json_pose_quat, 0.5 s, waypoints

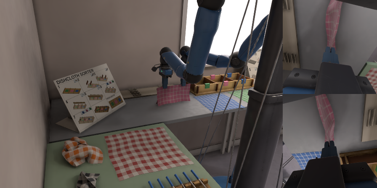R 475 83 120, 0 0 -100, 100 0 0, 2. L 473 222 120, -1 0 -100, -100 0 1, 2. Base. Camera -774 823 629, 87 -31 -38, -33 -94 0
{"right": {"position": [0.475, 0.083, 0.120], "rotation": [0.001, -0.707, -0.707, 0.001], "gripper": 0.002}, "left": {"position": [0.473, 0.222, 0.120], "rotation": [0.005, 0.707, -0.707, -0.002], "gripper": 0.002}, "base": [0.000, 0.000, 0.000]}

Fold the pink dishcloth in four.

{"right": {"position": [0.494, 0.079, 0.133], "rotation": [-0.001, -0.703, -0.711, 0.002], "gripper": 0.000}, "left": {"position": [0.491, 0.218, 0.133], "rotation": [0.005, 0.710, -0.704, -0.002], "gripper": 0.000}}
